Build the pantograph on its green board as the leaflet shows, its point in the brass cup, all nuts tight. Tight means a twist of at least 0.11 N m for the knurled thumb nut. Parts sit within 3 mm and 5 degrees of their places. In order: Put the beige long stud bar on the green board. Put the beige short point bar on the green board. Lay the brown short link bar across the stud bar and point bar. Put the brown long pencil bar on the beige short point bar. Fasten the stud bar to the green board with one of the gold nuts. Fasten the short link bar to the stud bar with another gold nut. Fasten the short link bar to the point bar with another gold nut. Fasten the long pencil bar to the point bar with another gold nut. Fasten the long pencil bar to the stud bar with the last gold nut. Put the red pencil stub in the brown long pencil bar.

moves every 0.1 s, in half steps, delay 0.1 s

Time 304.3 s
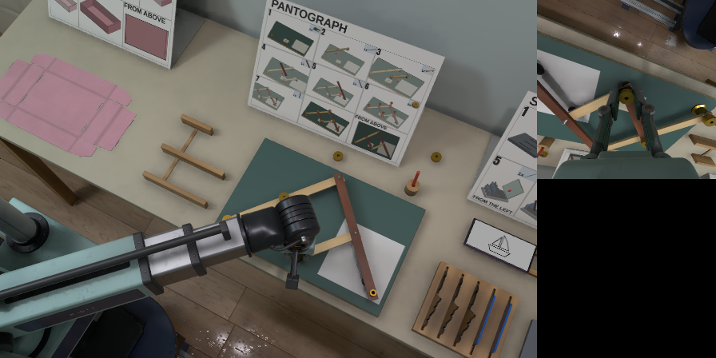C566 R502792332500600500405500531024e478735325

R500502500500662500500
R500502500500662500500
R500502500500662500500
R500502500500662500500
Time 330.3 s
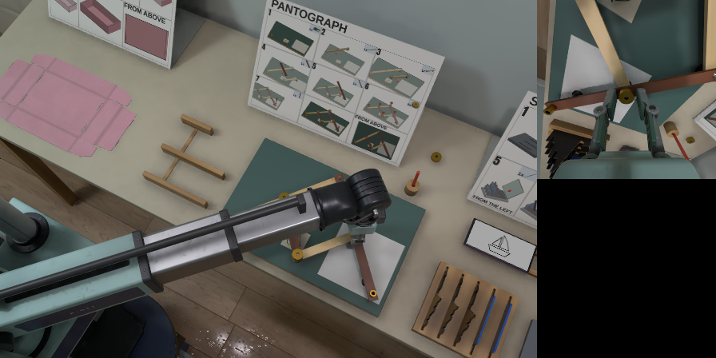C566 R535791344500600500487500599033e511734337

R500500500497336500500
R500500500499336501500
R500500500499336501500
R500500500500336500500
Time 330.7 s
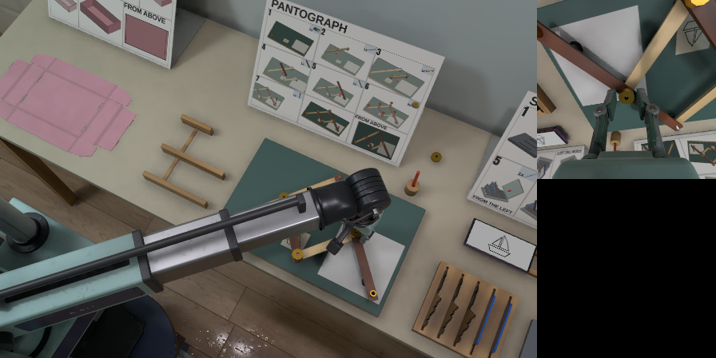C566 R535791344500600500409500542033e511734337

R500500500500336500500
R500500500500338500500
R500500500500338500500
R500500500500336500500
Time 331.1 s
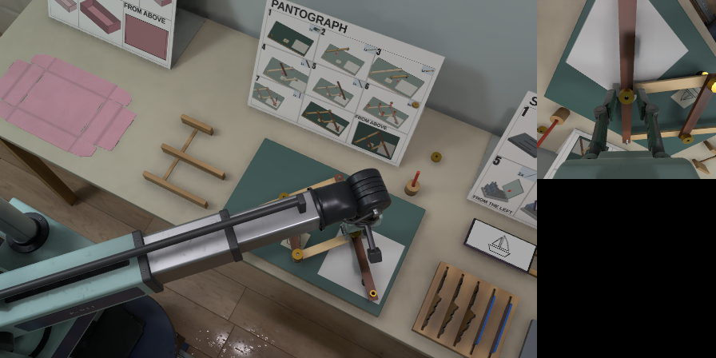C566 R535791344500600500411500455033e511734337

R500500500500344500467
R500502500499386499500
R500502500499442499500
R500502500500522500500
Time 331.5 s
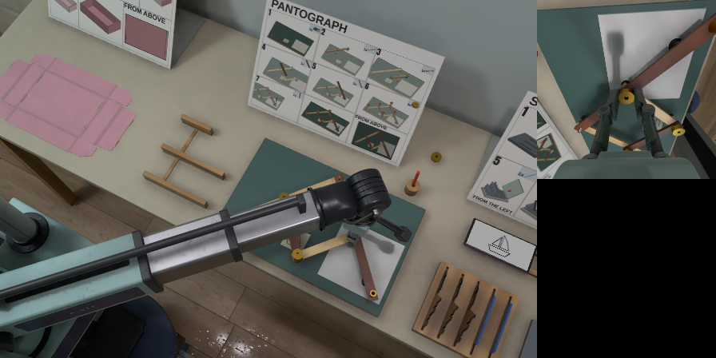C566 R535791344501600500458500409024e511734337

R500502500500588500500
R500502500500632500500
R500502500500652500500
R500502500500660500500
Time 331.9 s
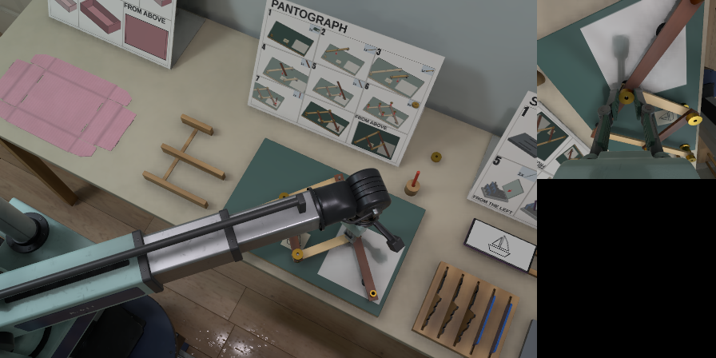C566 R535791344500600500416500446024e511734337

R500502500500662500500
R500502500500664500500
R500502500500664500500
R500502500501664499500
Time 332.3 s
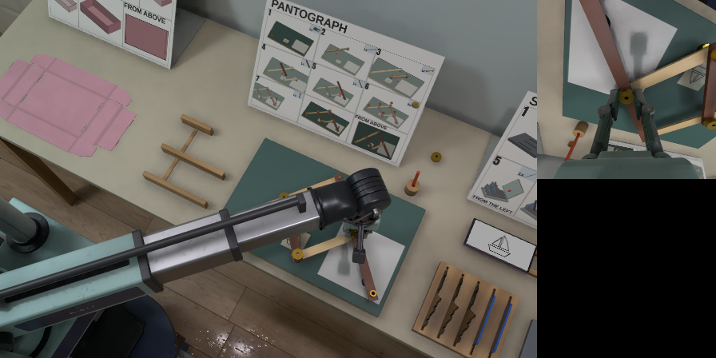C566 R535791344500600500405500532024e511735337

R500502500501664499500
R500502500501664499500
R500502500501664499500
R500502500500664500500
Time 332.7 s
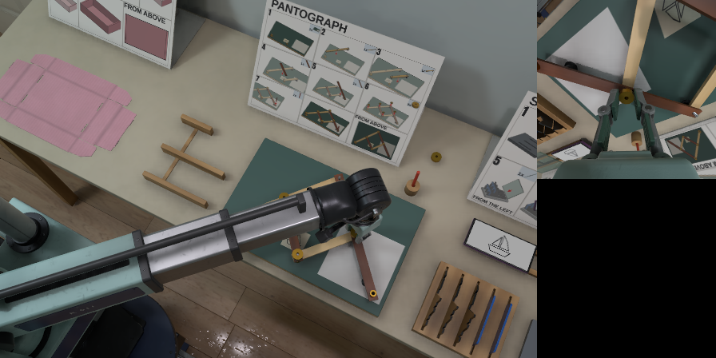C566 R535791344500600500455500589024e511735337

R500502500500664500500
R500502500500664500500
R500502500501664499500
R500502500501664499500
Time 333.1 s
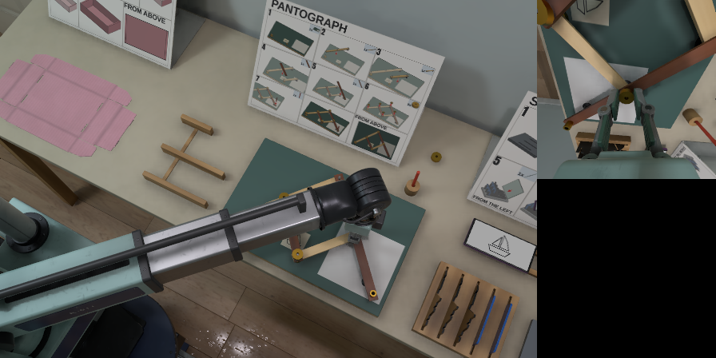C566 R535791344500600500552500585024e511735337

R500502500501664499500
R500502500501664499500
R500502500501664499500
R500502500501664499500
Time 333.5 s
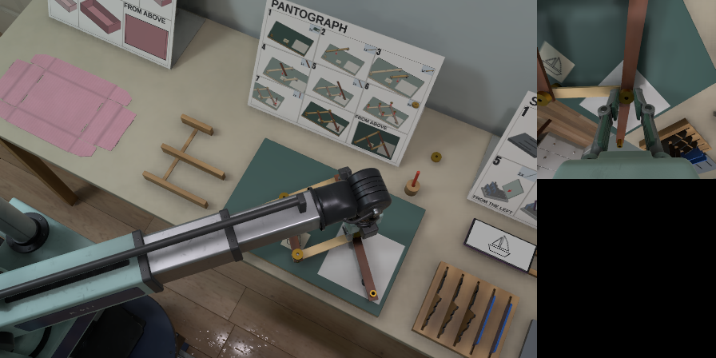C566 R535791344500600500599500513024e511735337

R500502500501664499500
R500502500501664499500
R500500500501656499500
R500500500500614500500
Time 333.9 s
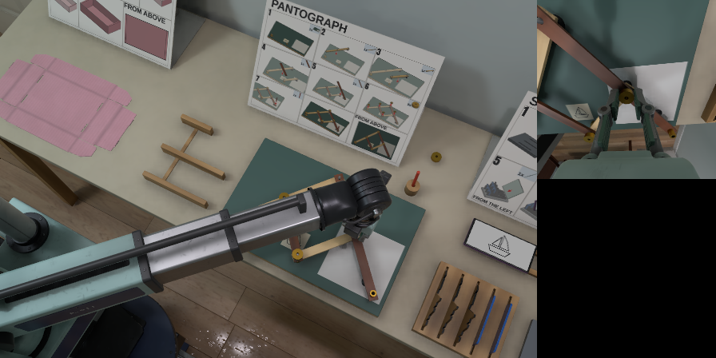C566 R535791344500600500579500439024e511735337

R500500500500566500500
hold
hold
hold
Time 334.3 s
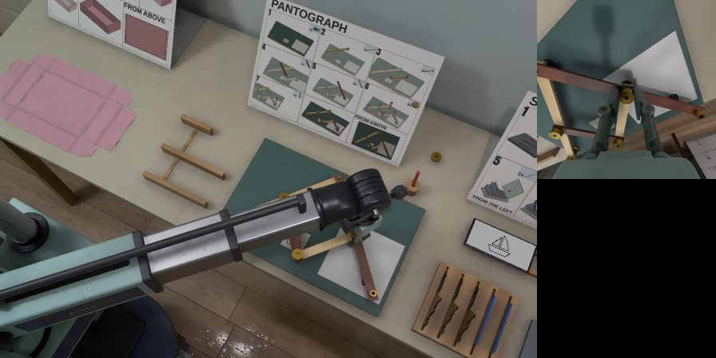C566 R535791344500600500550500413024e511735337

hold
R500500500500450500515
R500500500500400500509
R500500500500362500500
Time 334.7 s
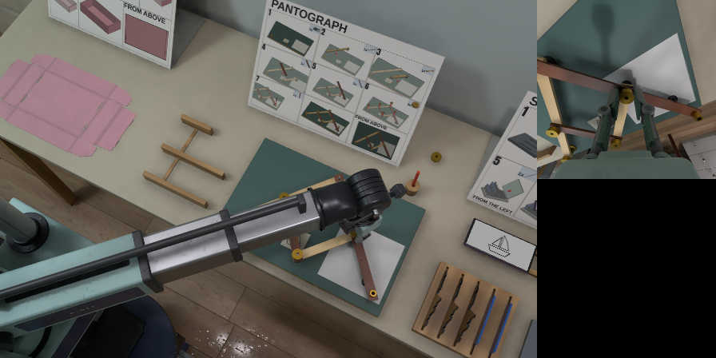C566 R535791344500600500566500425031e511735337

R500500500499346499500
R500500500499340499500
R500500500500338500500
R500500500499336501500
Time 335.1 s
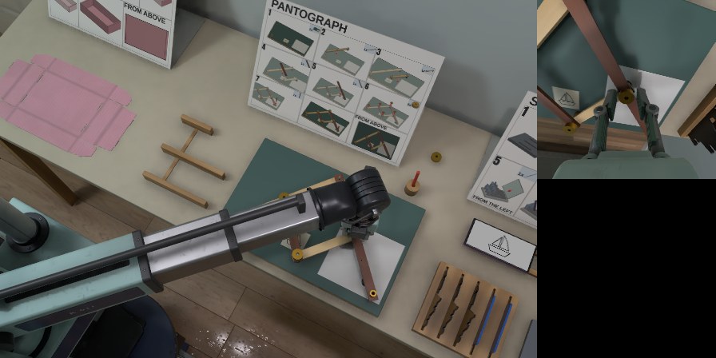C566 R535791344501600500600499501033e510735337

R500500500499336501500
R500500500499336501500
R500500500500336500500
R500500500500336500500
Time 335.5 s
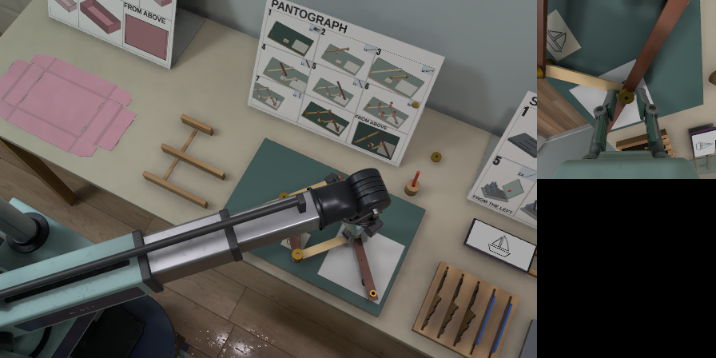C566 R535791344500600500561500579033e511735337

R500500500500336500500
R500500500500336500500
R500500500499336501500
R500500500499336501500
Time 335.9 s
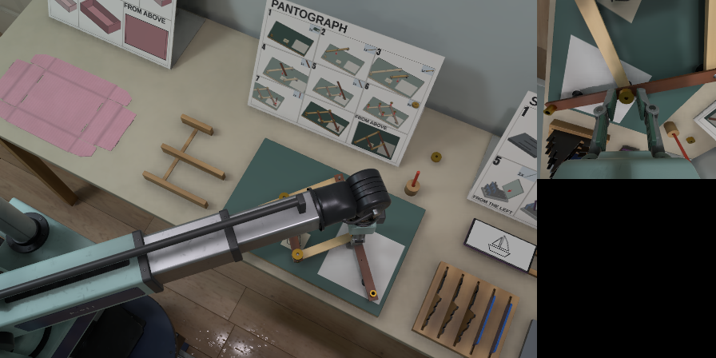C566 R535791344500600500476500597033e511735337

R501502501500336500500
R501502501500336500500
R500500500500336500500
R500500500499336499500
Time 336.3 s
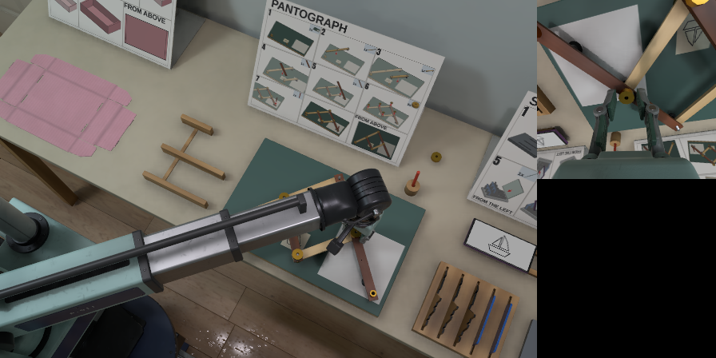C566 R535792344500600500414500552033e511735337

R500500500499336499500
R500500500500336500500
R500500500499336501500
R500500500499336501500
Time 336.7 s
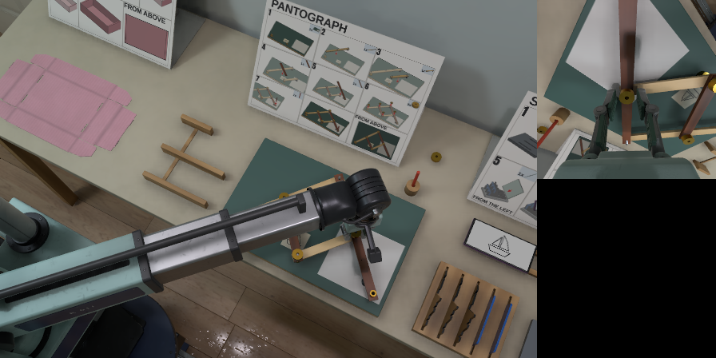C566 R535792344500600500411500455033e511735337

R500500500500344500467
R500500500500386500500
R500502500500444500500
R500502500500522500500
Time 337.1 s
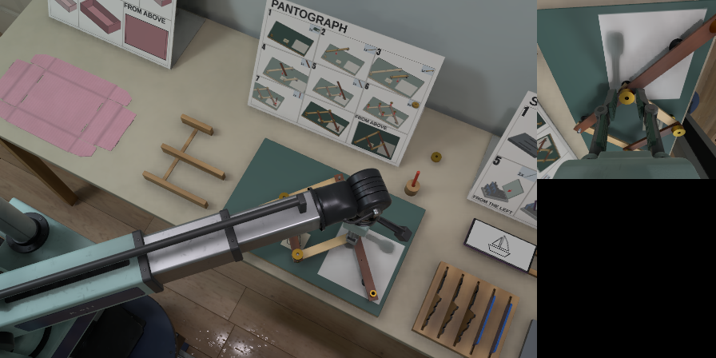C566 R535792344500600500459500409023e511735337

R500502500500588500500
R500502500500632500500
R500502500500654500500
R500502500500660500500
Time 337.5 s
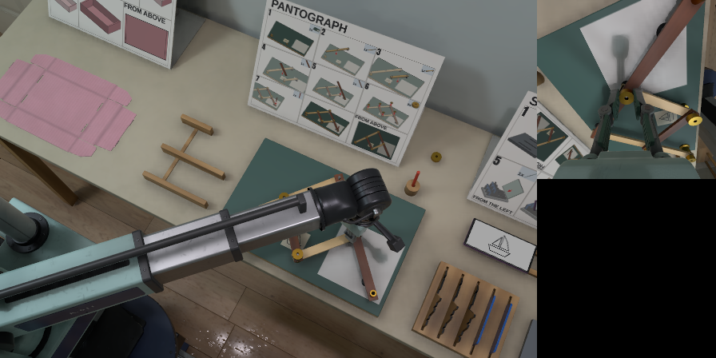C566 R535792344500600500416500446022e511735337

R500502500501662499500
R500502500501664499500
R500502500501664499500
R500502500501664499500
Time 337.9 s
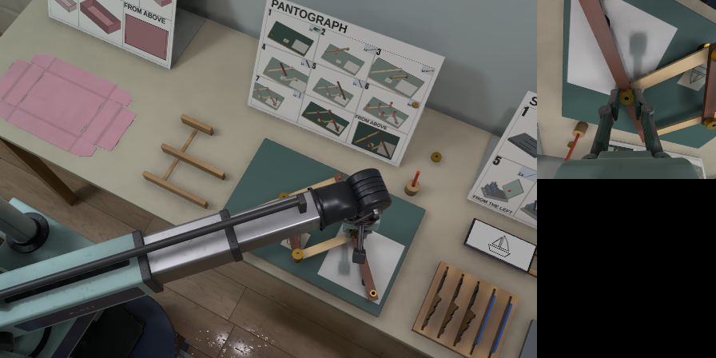C566 R535792344500600500405500532022e511735337

R500502500500664500500
R500502500500664500500
R500502500500664500500
R500502500500664500500
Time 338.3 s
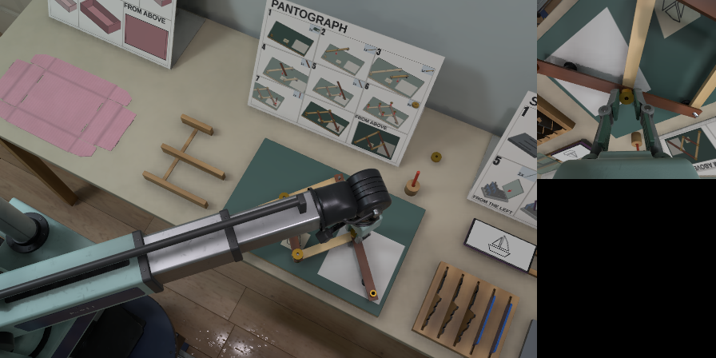C566 R535792344500600500455500589022e511735337

R500502500500664500500
R500502500500664500500
R500502500499664499500
R500500500499664499500
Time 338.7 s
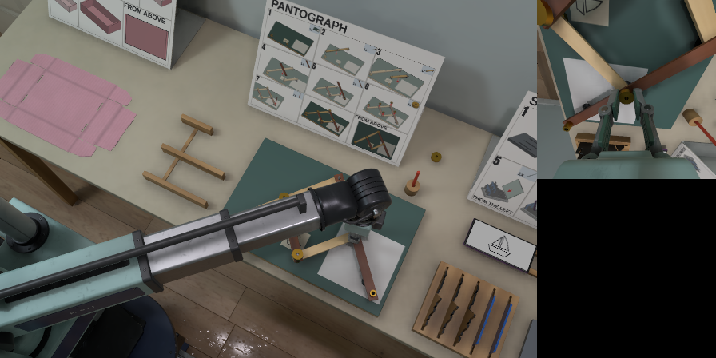C566 R535792344500600500552500585022e511735337

R500500500500664500500
R501500499501664499500
R501500499501664499500
R500500500501664499500
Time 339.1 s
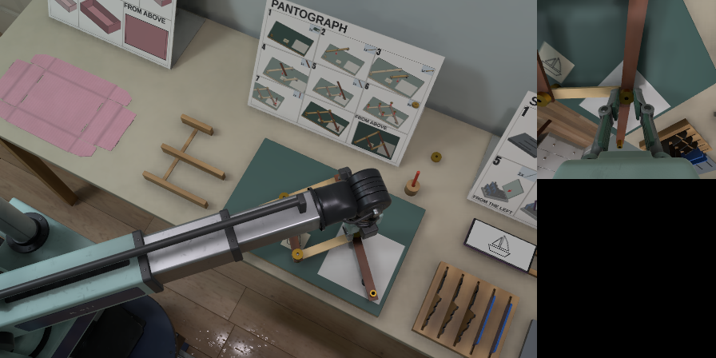C566 R535792344500600500599500512022e511735337

R500500500500656500500
R500500500500614500500
R500500500500566500500
hold
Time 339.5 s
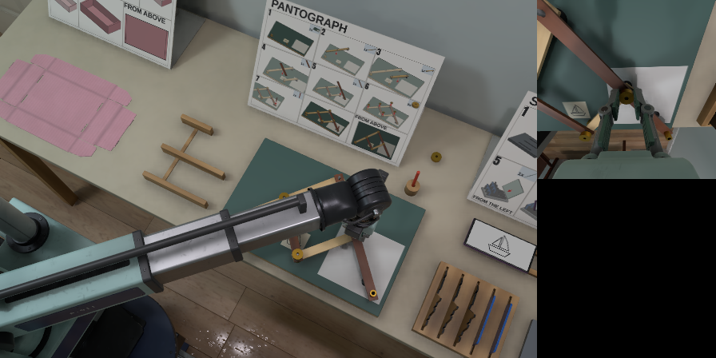C566 R535792344500600500586500449022e511735337

hold
hold
hold
R500500500500450500514
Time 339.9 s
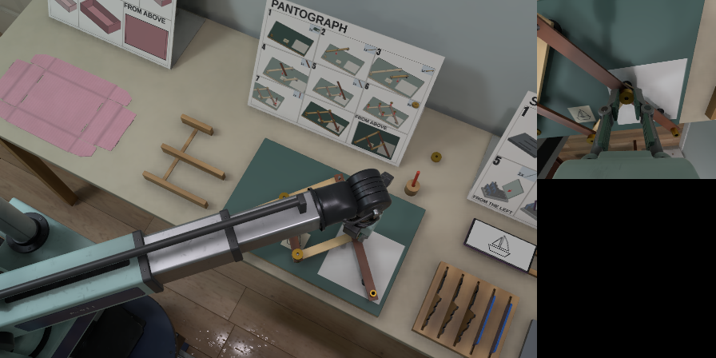C566 R535792344500600500582500443022e511735337

R500500500500400500511
R500500500500360500500
R500500500500346500500
R500500500500340500500
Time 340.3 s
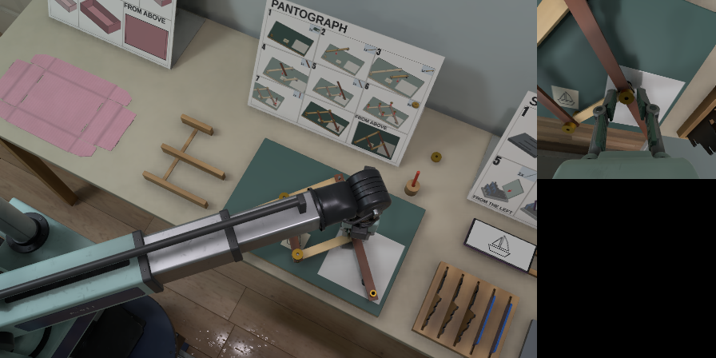C566 R535792344500600500600500491033e511735337

R500500500500338500500
R500500500500336500500
R500500500500336500500
R500500500497336500500
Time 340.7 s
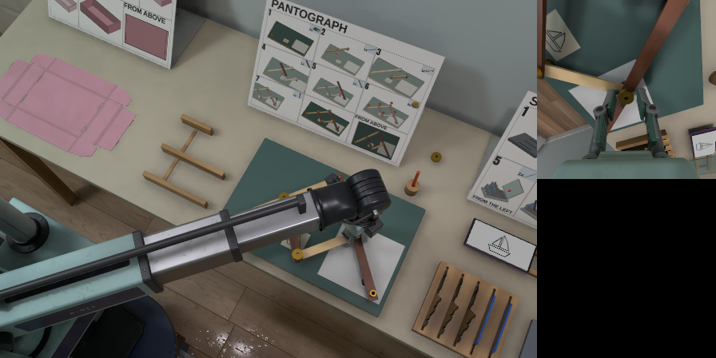C566 R535792344500600500561500579033e511735337

R500500500497336500500
R500500500499336501500
R500500500500336500500
R500500500500336500500
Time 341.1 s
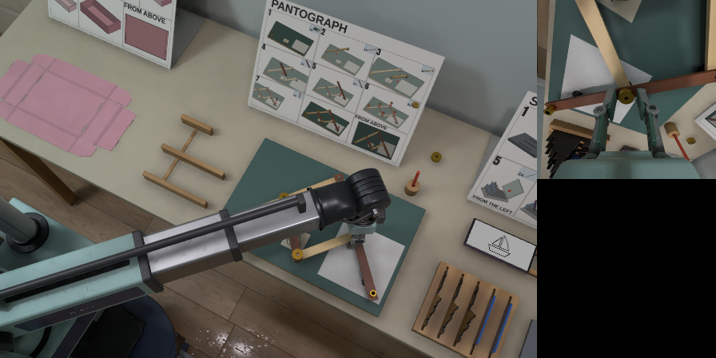C566 R535792344500600500476500597033e511735337

R500500500500336500500
R500500500499336501500
R500500500499336501500
R500500500500336500500
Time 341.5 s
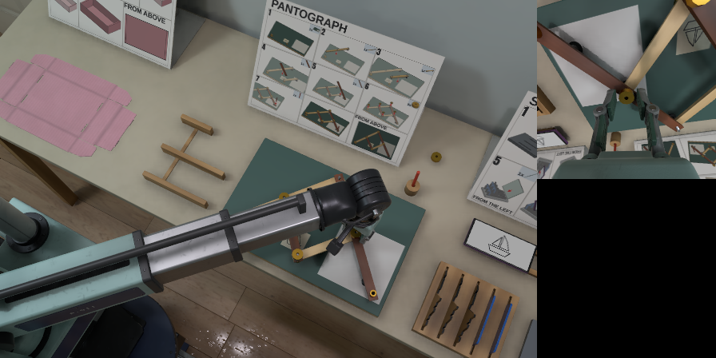C566 R535792344500600500409500542033e511735337

R500500500500336500500
R500500500500336500500
R500500500500336500500
R500500500500336500500
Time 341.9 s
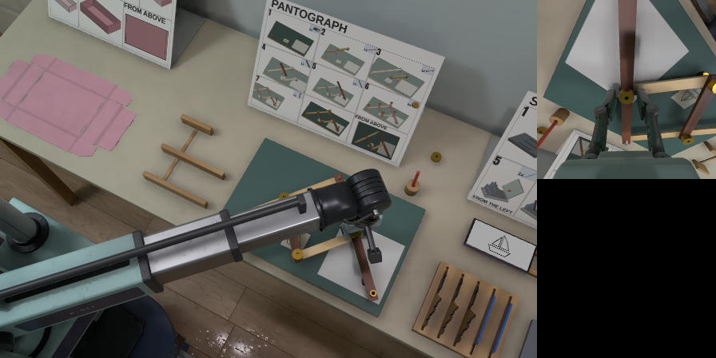C566 R535792344500600500411500455033e511735337

R500500500500346500467
R500502500499386499500
hold
R500502500500472500500
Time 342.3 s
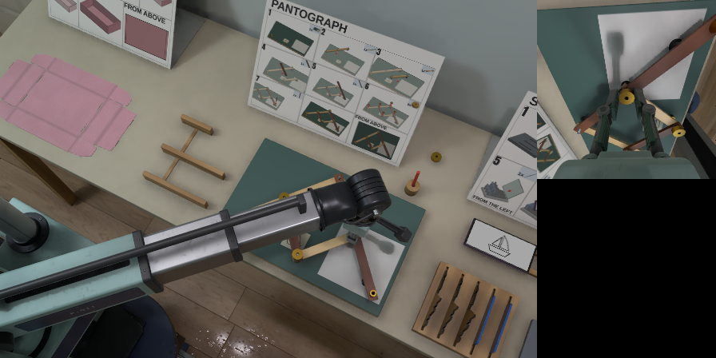C566 R535792344501600500459500409023e511735337

hold
hold
R500502500500508500500
R500502500500550500500
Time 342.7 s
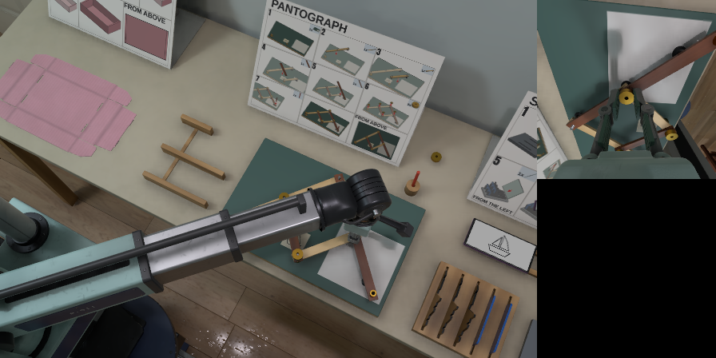C566 R535792344500600500463500407022e511735337

R500502500500596500500
R500502500500634500500
R500502500500652500500
R500502500500660500500
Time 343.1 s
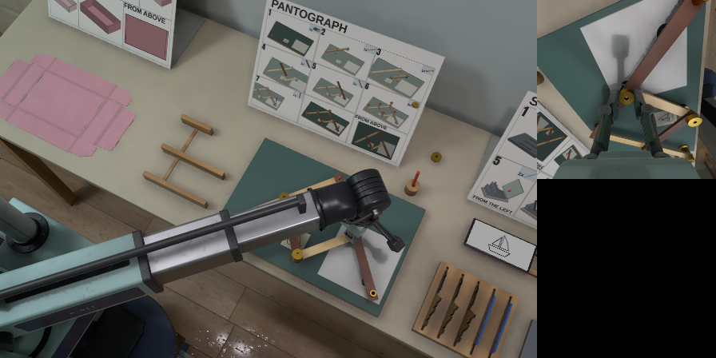C566 R535792344500600500416500445022e511735337

R500502500500662500500
R500502500501662499500
R500502500501662499500
R500502500501662499500
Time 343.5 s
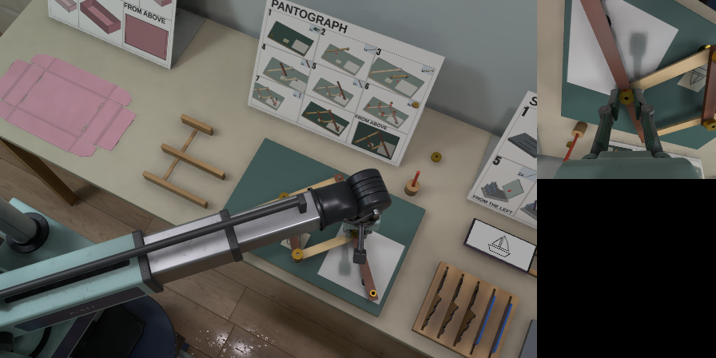C566 R535792344500600500405500530022e511735337

R500502500501662499500
R500502500500662500500
R500502500500662500500
R500502500500662500500
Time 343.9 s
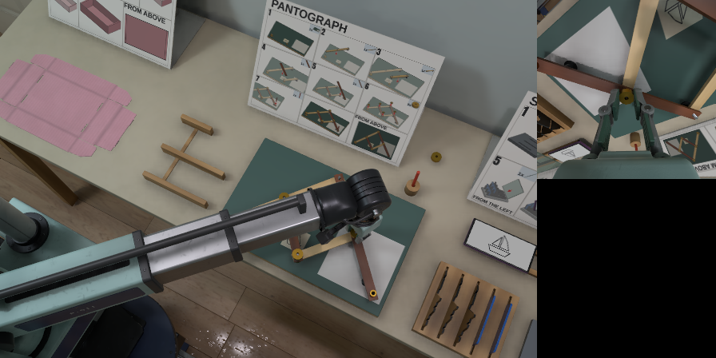C566 R535792344500600500463500593022e511735337

R500502500500662500500
R500502500501662499500
R500502500501662499500
R500502500500662500500
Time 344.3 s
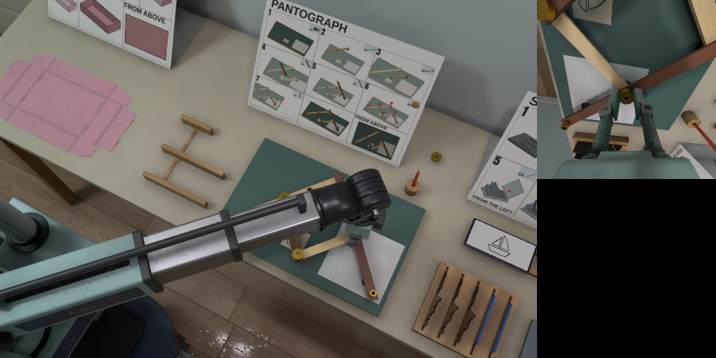C566 R535792344500600500549500587022e511735337

R500500500500654500500
R500500500500614500500
hold
hold
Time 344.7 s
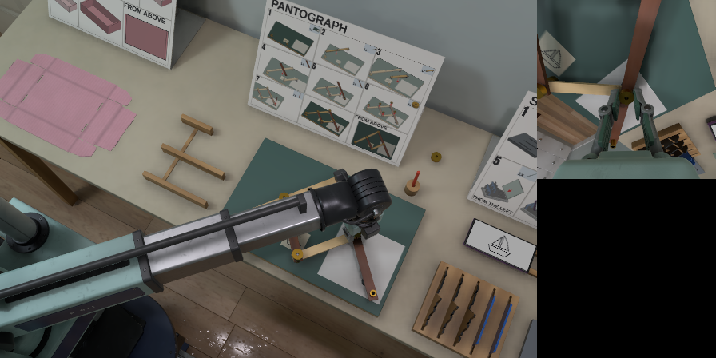C566 R535792344500600500593500537022e511735337

R500500500500510500500
hold
hold
hold
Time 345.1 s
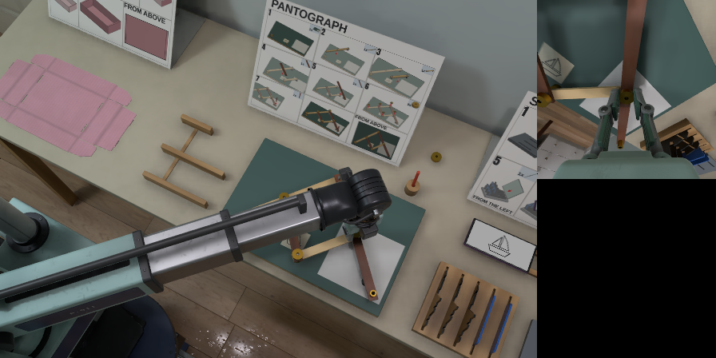C566 R535792344500600500594500533022e511735337

R500500500500522500500
R500500500500544500500
R500500500500562500500
R500500500500568500500
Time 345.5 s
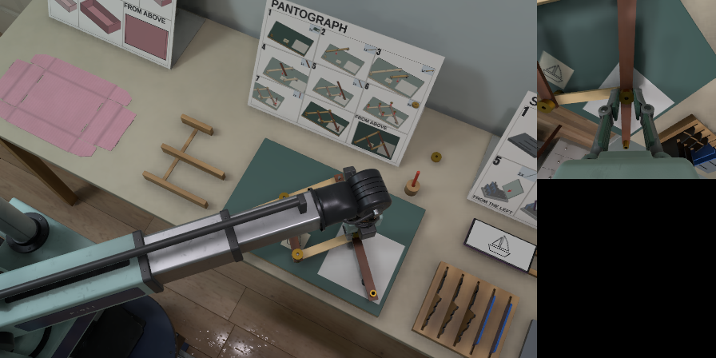C566 R535792344500600500599500515022e511735337

R500500500500570500500
R500500500499572499500
R500500500499572499500
R500500500501572499500
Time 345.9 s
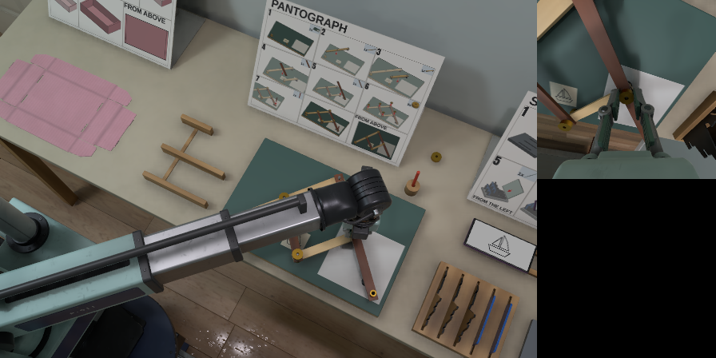C566 R535792344500600499597500476022e511735337

R500500500501572499500
R500500500501572499500
R500500503500572500500
R500500503500570500500
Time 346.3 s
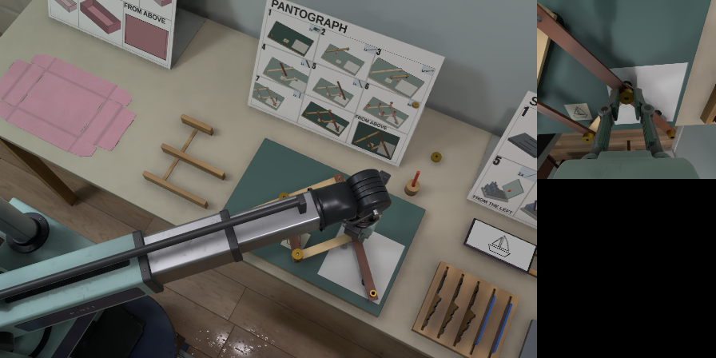C566 R535792344500600500581500441022e511735337

R501500501500558500500
R500500500500544500500
R500500500500490500500
hold
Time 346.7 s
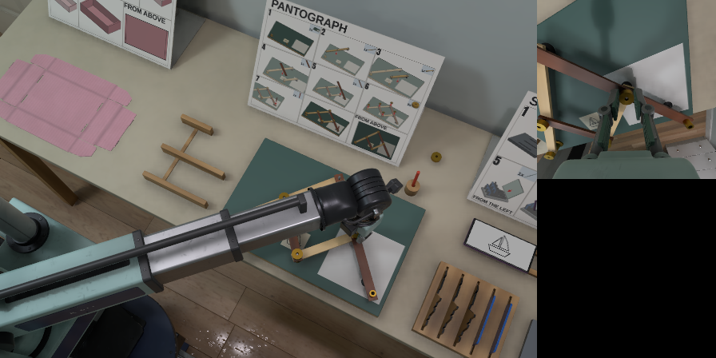C566 R535792344500600500566500425023e511735337

hold
hold
hold
R500500500500482500515
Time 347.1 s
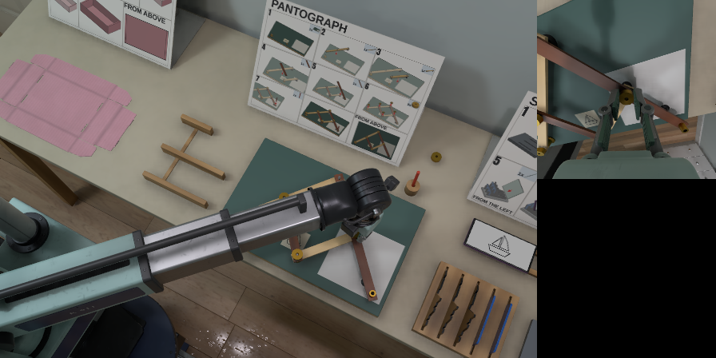C566 R535792344500600500573500431022e511735337

R500500500500462500511
R500500500500434500500
R500500500500412500500
R500500500500396500500
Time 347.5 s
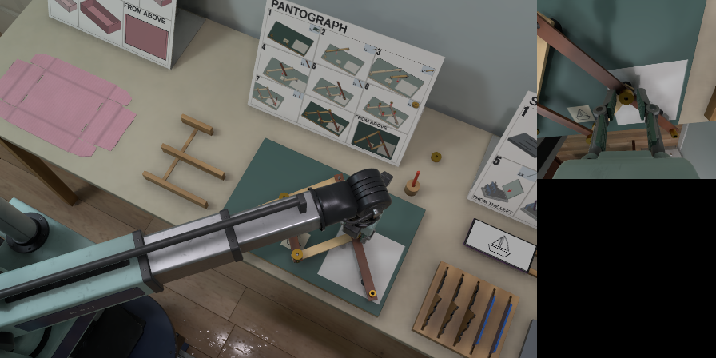C566 R535792344500600500590500455033e511735337

R500500500500394500500
R500500500500420500500
hold
hold
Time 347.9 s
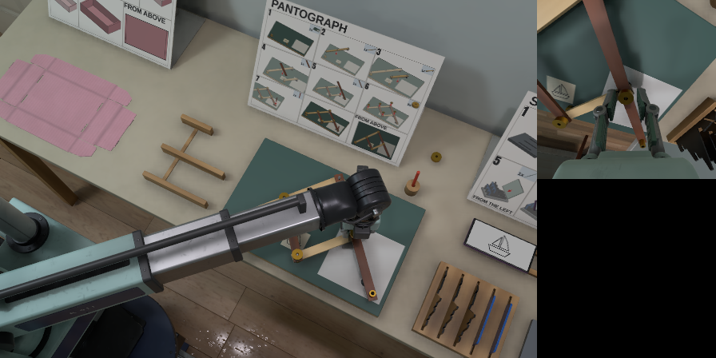C566 R535792344500600500600500501033e511735337

hold
hold
hold
R500500500500500500467
hold
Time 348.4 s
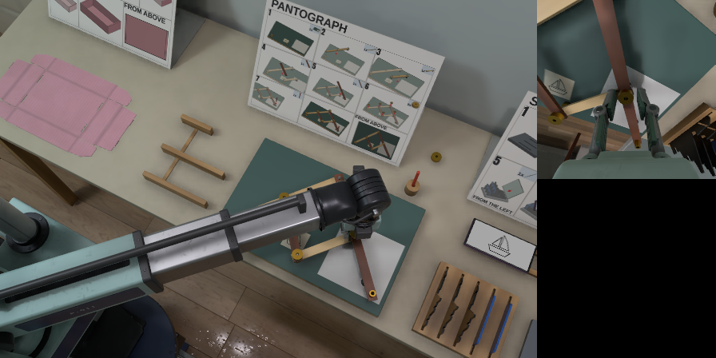C566 R535792344500600500600500503033e511735337

hold
hold
hold
hold
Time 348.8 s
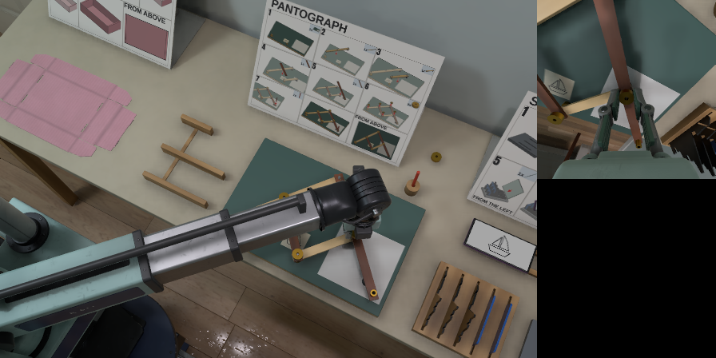C566 R535792344500600500600500504022e511735337

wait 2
R500500500500508500500
R500500500500516500500
R500500500500522500500
R500500500500524500500
R500500500500498500500
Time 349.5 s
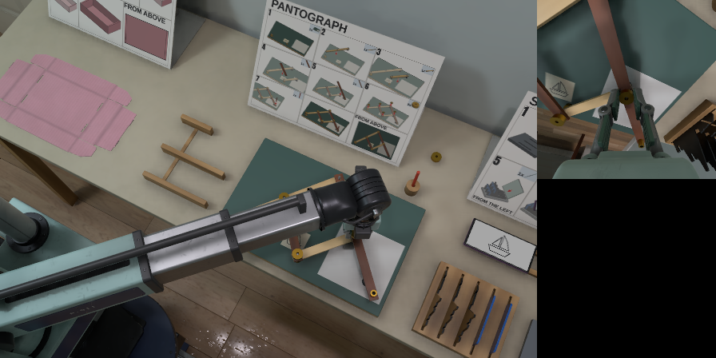C566 R535792344500600500600500498023e511735337

hold
hold
hold
hold
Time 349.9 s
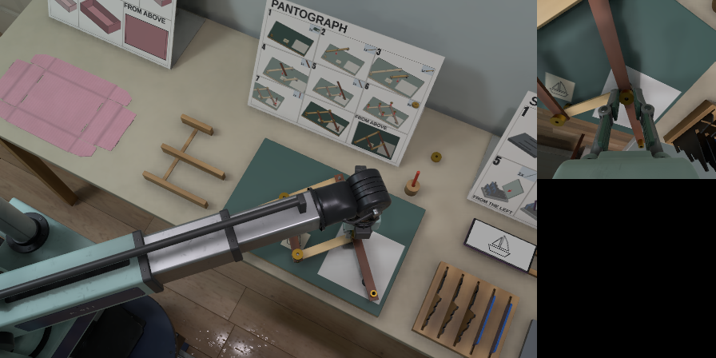C566 R535792344500600500600500500022e511735337

R498500504
R497500506
hold
R498500504
hold
